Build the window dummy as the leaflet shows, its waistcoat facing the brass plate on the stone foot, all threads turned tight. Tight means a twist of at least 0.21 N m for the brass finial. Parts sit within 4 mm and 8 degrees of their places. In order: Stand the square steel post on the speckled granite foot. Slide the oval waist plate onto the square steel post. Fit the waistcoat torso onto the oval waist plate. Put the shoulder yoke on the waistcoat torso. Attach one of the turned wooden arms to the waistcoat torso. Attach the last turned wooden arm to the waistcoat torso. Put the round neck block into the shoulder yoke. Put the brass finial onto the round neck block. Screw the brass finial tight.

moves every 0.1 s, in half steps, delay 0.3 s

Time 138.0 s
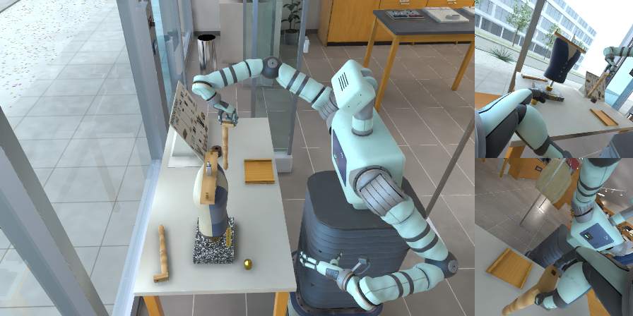C540 R492709560502600501597499474031t513509605i514568605m505538553e536656581 L572749425500534594600499501080t512525595i518397595m503396596e663741410

R491468438500536497500e494500477
R491468438500536497500e496496476
R491470438500538500500e497496483
R492470439500538500500e496496484
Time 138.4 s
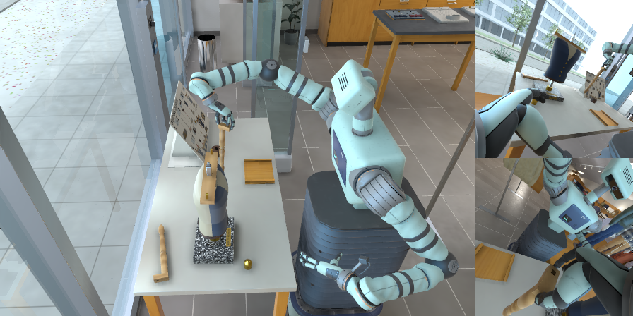C540 R489703544503600501584498445031t513509605i514568605m505538553e534656576 L572749425500534594600499501080t512525595i518397595m503396596e663741410

R491470441500538497500e497496480
R491468441500536497500
R491470438500536500500
R491468438500538500500
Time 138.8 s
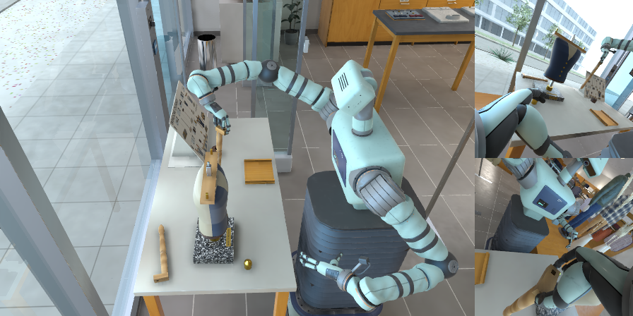C540 R486696530505600500565497424031t513509605i514568605m505538553e533655571 L572749425500534594600499501080t512525595i518397595m503396596e663741410

R492468439499538499500
R491470441499538499500
R489470439501538499500
R491470441501536499500
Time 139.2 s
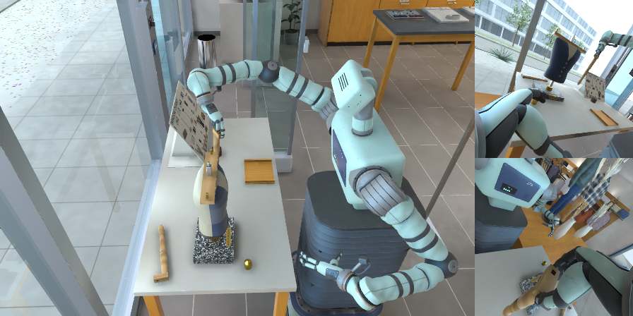C540 R483690516507600499541497409031t513509605i514568605m505538553e533653567 L572749425500534594600499500080t512525595i518397595m503396596e663741410

R492472445500532500500
R492474453500530500500
R497482469500522500500
R500488483499512501500
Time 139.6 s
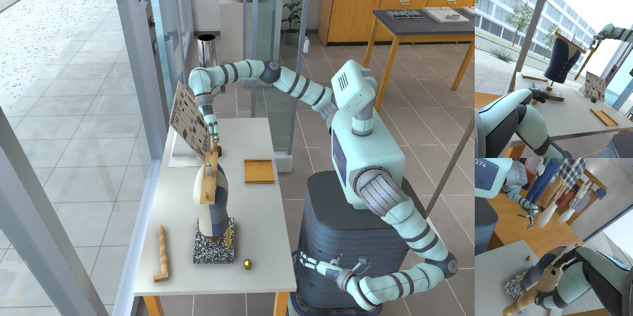C540 R481685504508600498518497402031t513509605i514568605m505538553e534651562 L572749425500534594600499501080t512525595i518397595m503396596e663741410

R500492494499506501500
hold
R501498501
hold
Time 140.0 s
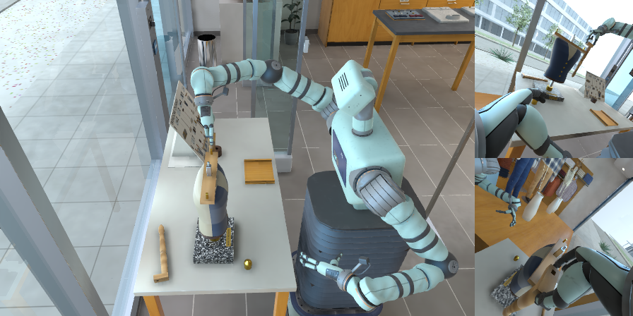C540 R480681496508600497502497400031t513509605i514568605m505538553e534649558 L572749425500534594600499500080t512525595i518397595m503396596e663741410

hold
R503496503
hold
hold
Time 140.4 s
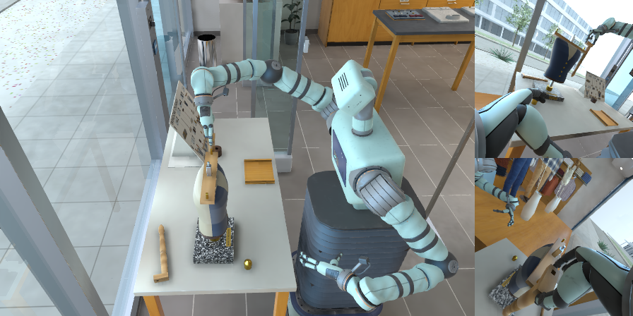C540 R479681496508600497501497400031t513509605i514568605m505538553e534649558 L572749425500534594600499501080t512525595i518397595m503396596e663741410

R504496504
R503496506
hold
hold
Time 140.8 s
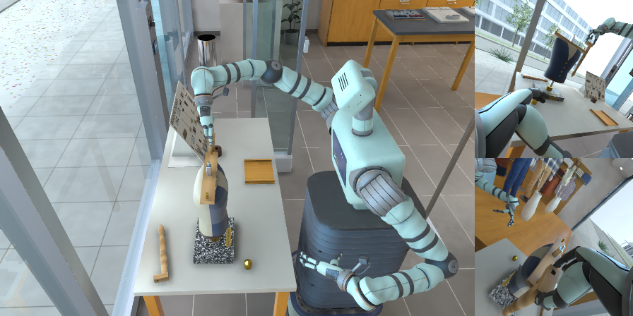C540 R479681496508600497501497400031t513509605i514568605m505538553e534649558 L572749425500534594600499501080t512525595i518397595m503396596e663741410

hold
R503502500503500497500
R503506497503500494500
R500510494503500494500
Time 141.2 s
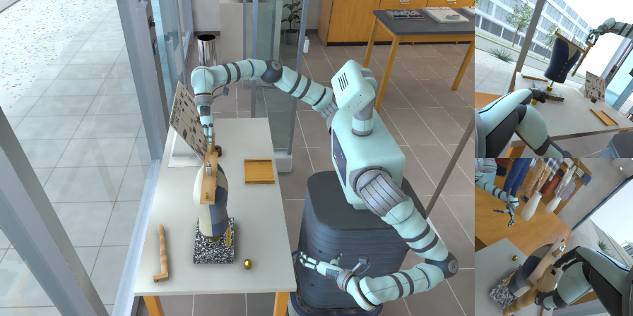C540 R479681496508600497501497400031t513509605i514568605m505538553e534649558 L572749425500534594600499501080t512525595i518397595m503396596e663741410

R500512494503500494500
R501510496503500494500
R503508500
R503510503
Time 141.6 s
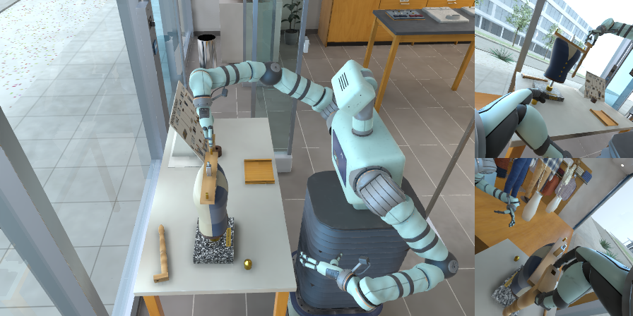C540 R479683495511599499501499400031t513509605i514568605m505538553e533650556 L572749425500534594600499501080t512525595i518397595m503396596e663741410

R503510503
R503508503
R503504503
hold
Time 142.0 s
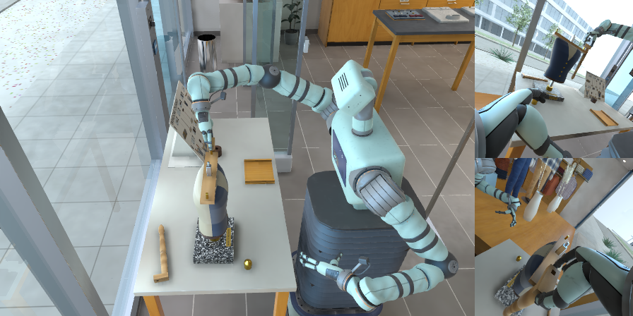C540 R479686495514599500501500400031t513509605i514568605m505538553e532652554 L572749425500534594600499500080t512525595i518397595m503396596e663741410

R504498501
hold
hold
R503500503
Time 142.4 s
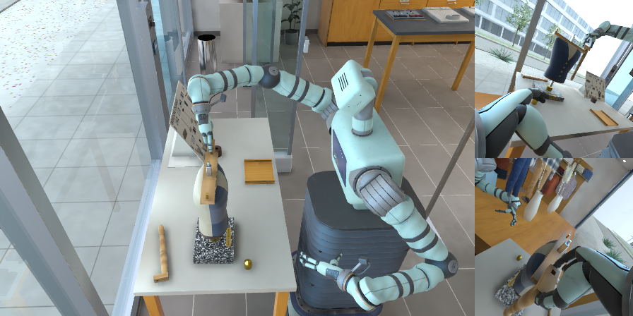C540 R479688495514599500501500400031t513509605i514568605m505538553e532652555 L572749425500534594600499501080t512525595i518397595m503396596e663741410

R503504503499500499500
R500510503499498499500
R499512501499496499500
R497510500500494500500
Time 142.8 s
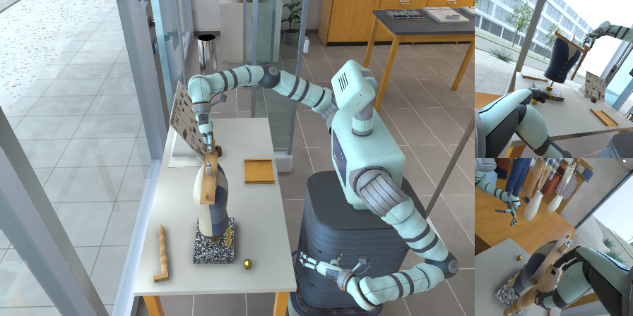C540 R479688495514599500501500400031t513509605i514568605m505538553e532652555 L572749425500534594600499501080t512525595i518397595m503396596e663741410

R496508501499494501500
R499506501
R503504503t503519497i501481496
hold
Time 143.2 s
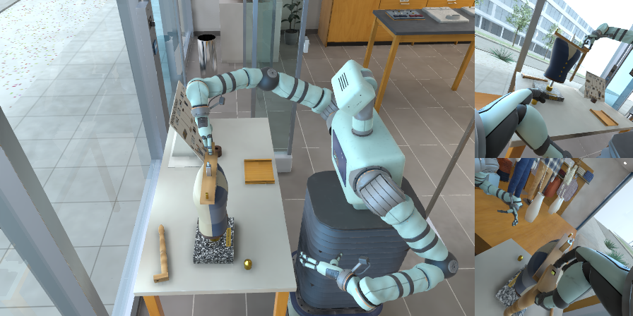C540 R478691494515599500503499400031t513509605i514568605m505538553e531655554 L572749425500534594600499501080t512525595i518397595m503396596e663741410

Rt502515498i500485498
Rt499505500i500496500
Rt499500500i501501500
R501498501t499499500i501502500
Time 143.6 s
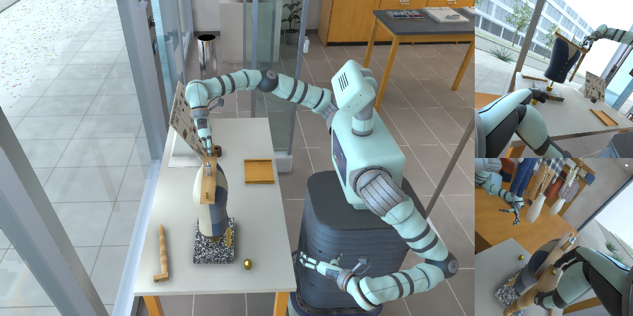C540 R478692495514599499505498400031t514509605i513567605m505538553e531656554 L572749425500534594600499500080t512525595i518397595m503396596e663741410

Rt499499500i500502500
Rt499498500i500502500
Rt499495500i500506500m500500501
Rt500493500i500507500m500499505
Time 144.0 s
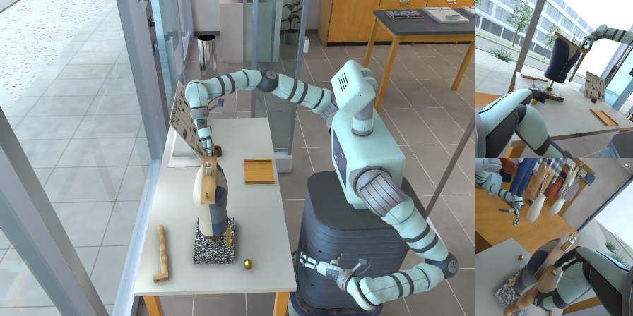C540 R478692494514599499505498400034t513507605i514570605m505538553e531656553 L572749425500534594600499501080t512525595i518397595m503396596e663741410

Rt500495500m500500505
Rt500498500i499503500m500500505
Rm500500505
Rt500501500
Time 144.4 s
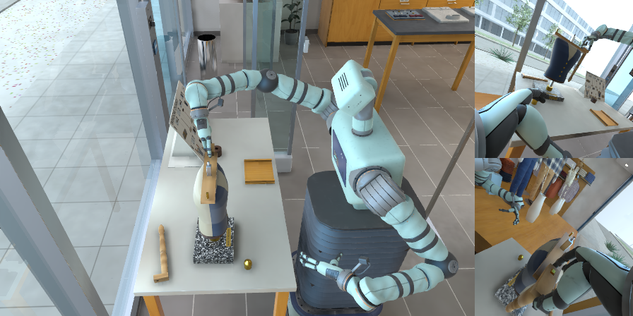C540 R478692494514599499505499400041t513503605i514574605m505537554e531656553 L572749425500534594600499500080t512525595i518397595m503396596e663741410

Rm500500503
Rm500500502
hold
hold
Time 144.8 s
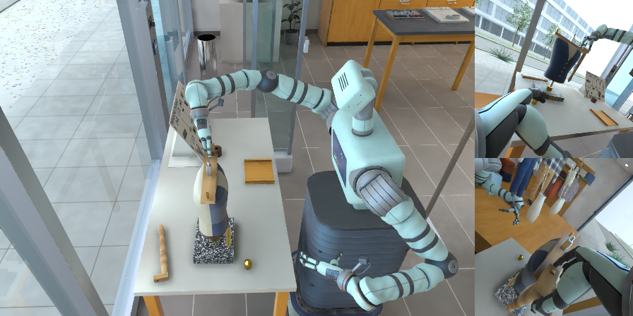C540 R478692494514599499505498400044t513500605i513577605m505537561e531656554 L572749425500534594600499501080t512525595i518397595m503396596e663741410

Lt500499501i499502502m500507502
Lt501495504i497506505m500532502
Lt502490506i496511507m501558487
Lt499487507i496513507m502558471
Lt501490506m502538465
hold
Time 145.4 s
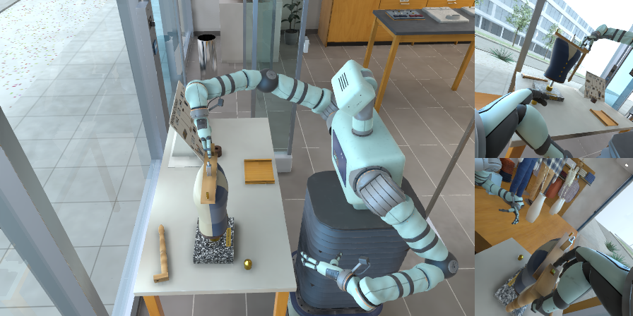C540 R478692494514599499505498400044t513501605i513577605m505537562e531656554 L572749425500534594600499501080t513523597i516399598m503414599e663741410

Lt500497501
Lm500501496
hold
hold
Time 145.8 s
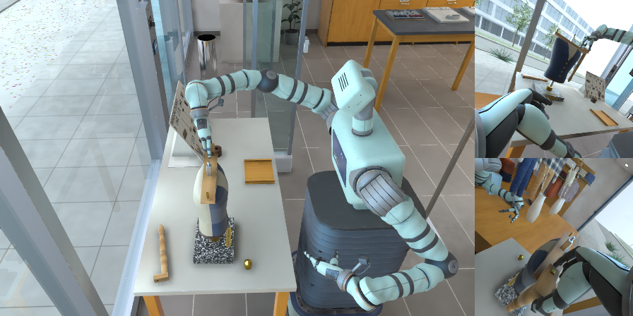C540 R478692494514599499505498400044t513501605i513577605m505537562e531656554 L572749425500534594600499501062t514511603i513410604m505463565e663741410

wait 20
R501490501 L496498493497498500500
R501480504 L487500482494494497500t500492502i500507502
R504468507497500500500 L476504465490492496500t500490502i500510502e480508478
R510460513493500499500 L466506449484490493500e469510466
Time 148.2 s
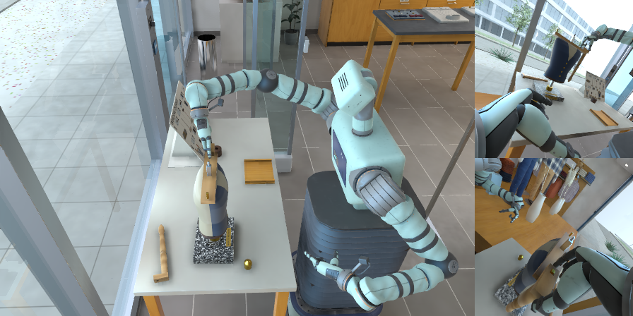C540 R478692494514599499505498400044t513501605i513577605m505537562e531656553 L572749424499534594600499501061t513510603i513411604m505463562e663741410

R524458524484498496500 L455508437480486492500i500505500
R540464536477496495500 L450510428477482492500t500496501i500503501
R553472549472496492500 L447510426476482490500t500500499i500501500
R561478555466496492500 L447508426476482490500t500497500i500504500
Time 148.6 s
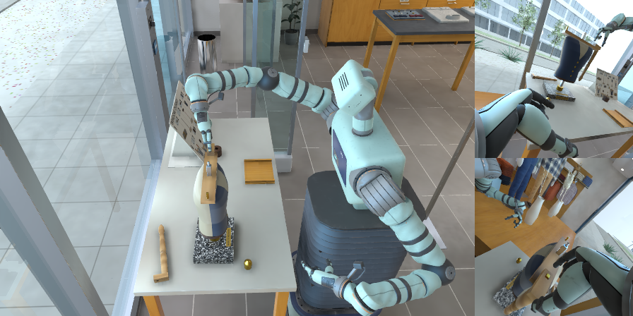C540 R479685496515599495505495400044t513501605i513577605m505537562e531654554 L565751415495542591600495507047t513502605i513420606m505463562e659742405

R566480553465496490500 L445508424474482492500t500490500i500511500m500500497e451500455
R563484550465496490500 L444510423474482492500t499500500i500499500m501500500e447502460
R554490548465498490500 L444512423476482490500t500502500e447498460
R549496545465498490500 L444512423476480490500i500493499m500500502e446494461
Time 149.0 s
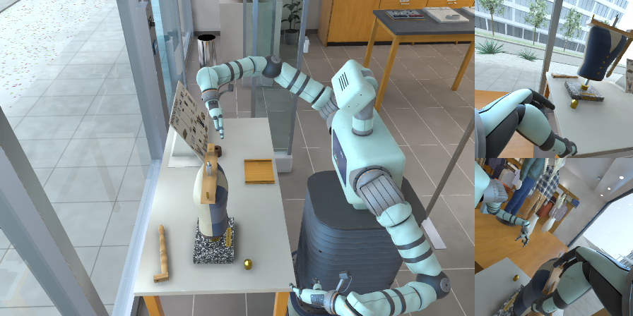C540 R490680505520595474507472404043t513501605i513577605m505537562e536652576 L553754398488557581597491521043t513499605i513424606m505463562e650742394

R544502541465496490500 L445510424476480490500e446492464
R540508539465496490500 L445510424476482490500e443492467
R536514535465498490500 L445512424473482490500e440492470
R531518534465498490500e524538541 L445512424473482490500e439492474
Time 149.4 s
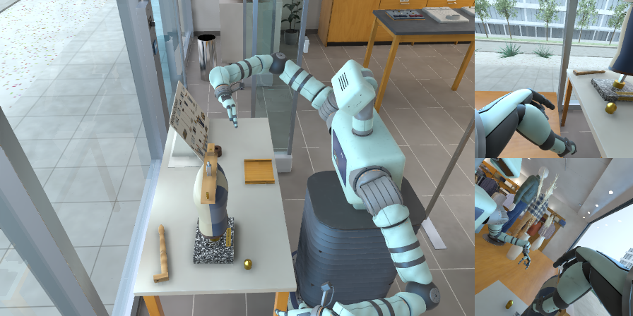C540 R502678514525583451506448415043t513501605i513577605m505537562e544658596 L540758380483571568593489536044t513499605i513422606m505463562e638741385

R526526531463500492500 L445512424476482490500e436492477
R521534527463500492500 L444510423476482490500e432490478
R516544524465502493500 L443512424474482492500e429490484
R512552520466506495500 L443512424473482490500e428488488
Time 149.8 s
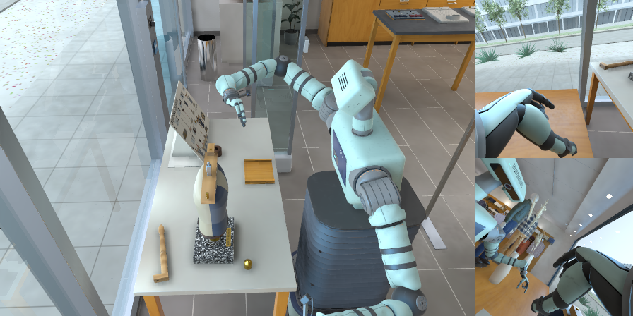C540 R509681521531566431503427432043t513501605i513577605m505537562e550666607 L527761363481583552587489549045t513500605i513421605m505463563e625739378

R509564520466508495500 L444512426474482489500e425488491
R507576521469512498500 L445512427476482490500
R506584520472516500500 L450510434477482492500
R509590520477520503500 L458508442479486493500
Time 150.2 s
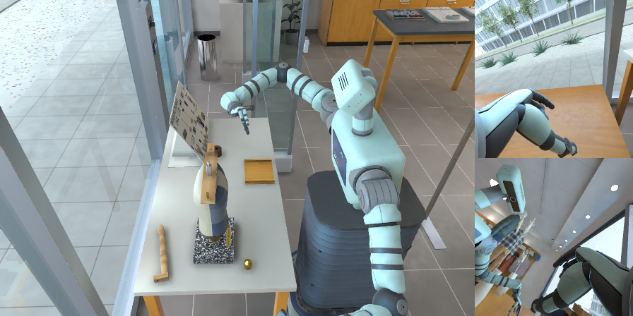C540 R512691525530543415497411454043t513501605i513577605m505537562e554677613 L515765346482592534579493561045t513500605i513421605m505463563e610736374

R514594522487524504500 L470504459484490496500
R521594527494526506500 L484500476489494497500
R530588532503530506500 L494498489
R539582535509532506500e543512525
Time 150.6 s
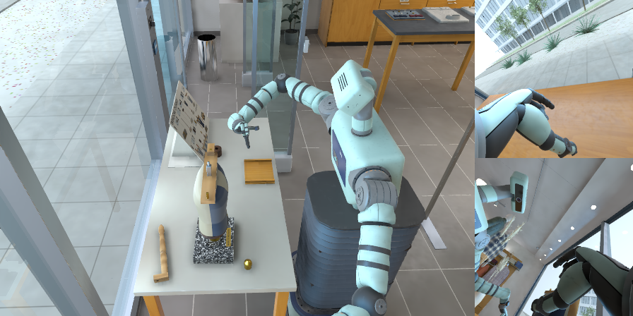C540 R512711529518526405493404472043t513501605i513577605m505537562e556691616 L504768331485597518571498570045t513500605i513421605m505463563e595733373

R546572539514530503500
R551562542518528501500
R556552543523526500500
R560544545524526498500
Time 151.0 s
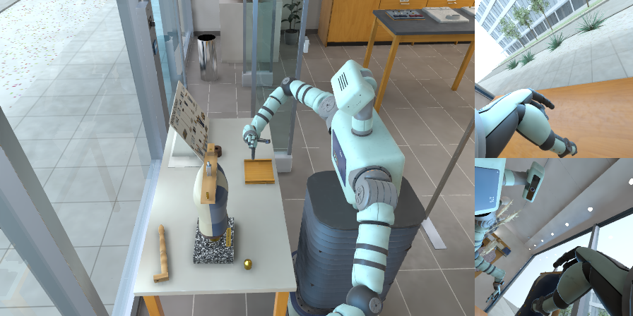C540 R518730535494529404490405472043t513501605i513577605m505537562e564698621 L502768329485598515570500571045t513500605i513421605m505463563e591732373

R564536546524524496500
R568532547525524494500
R573528549527522493500
R576522552525522491500
